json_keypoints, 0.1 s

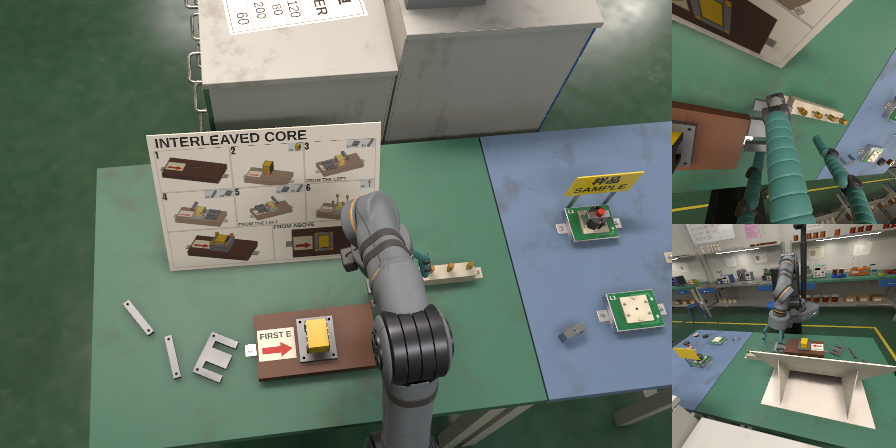R 365 -398 887, -17 -20 -96, 32 -94 14, 98. Base. Camera 211 92 2088, 23 -38 -89, -79 -61 5
{"arm": {"points": [385.3, -373.4, 1003.2, 346.5, -342.7, 879.0, 384.5, -453.2, 895.8]}, "base": [0.0, 0.0, 0.000]}

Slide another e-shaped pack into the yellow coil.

{"arm": {"points": [384.9, -325.5, 1001.3, 347.6, -298.0, 878.5, 379.4, -398.4, 892.3]}}
